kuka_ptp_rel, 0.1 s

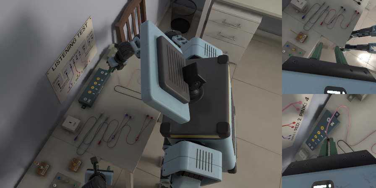R joints 49 56 -30 119 50 -85 92, 493 -323 130, 43 6 -90, -69 -63 -37, 7. L joints 43 55 -12 122 93 -91 138, 400 257 196, 5 -58 -81, -100 -9 0, 40. Torso joints 451. Base. Camera 211 553 1400, 6 -51 -86, -99 -16 2

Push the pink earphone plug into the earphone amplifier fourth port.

R: PTP_REL {A1 0.71, A2 -0.04, A3 -2.20, A4 0.77, A5 -4.69, A6 1.40, A7 -4.15}
R: GRIP(0.0)
